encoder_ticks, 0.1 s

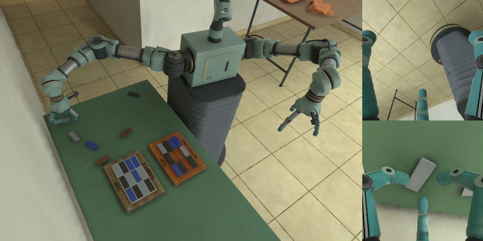R joints 85 130 -102 74 -109 91 102, -53 -760 823, 0 1 -100, 99 -13 0, 45, tips 0 -31 132, 26 15 133, -27 15 133. L joints 117 24 -98 79 -108 121 -77, 533 129 1077, 0 0 -100, 0 -100 0, 142, tips 0 82 147, 71 -41 147, -71 -41 147. Torso joints 285. Base. Camera 910 -632 1830, -56 32 -76, 41 91 8
3009,3529,893,2885,809,3083,3213,45,0,-31,132,26,15,133,-27,15,133,3379,2322,936,2944,817,3429,1171,142,0,82,147,71,-41,147,-71,-41,147,285,0,0,2048

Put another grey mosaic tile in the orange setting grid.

3035,3524,861,2878,807,3061,3221,45,0,-31,132,26,15,132,-27,15,133,3379,2322,936,2944,817,3429,1171,142,0,82,147,71,-41,147,-71,-41,147,285,0,0,2048
